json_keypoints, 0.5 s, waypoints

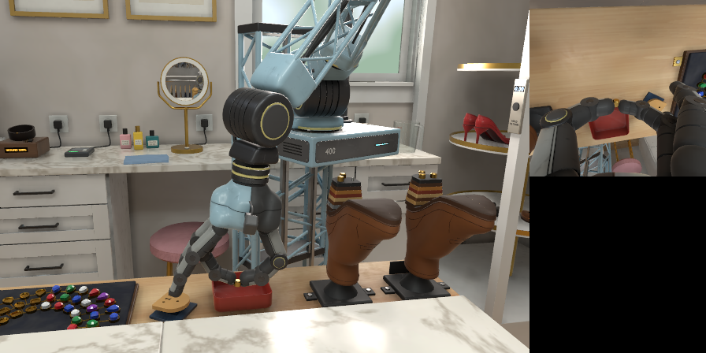R 432 -505 96, -7 -10 -99, -52 -85 13, 5, tips 0 -17 158, 30 94 176, 0 11 160, -30 95 176. Camera 987 -836 436, -80 56 -24, 57 82 1
{"arm": {"points": [440.7, -492.8, 214.7, 438.3, -494.5, 94.1, 425.4, -515.5, 97.2], "thumb": [0.0, -17.4, 157.8], "index": [30.3, 94.3, 176.3], "middle": [0.0, 10.7, 159.8], "ring": [-30.3, 94.6, 176.3]}}

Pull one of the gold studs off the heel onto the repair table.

{"arm": {"points": [434.9, -496.6, 132.9, 433.6, -505.3, 12.8, 430.2, -524.7, 15.9], "thumb": [0.0, -11.3, 153.9], "index": [30.3, 94.2, 176.3], "middle": [0.0, 0.7, 153.7], "ring": [-30.3, 94.6, 176.2]}}
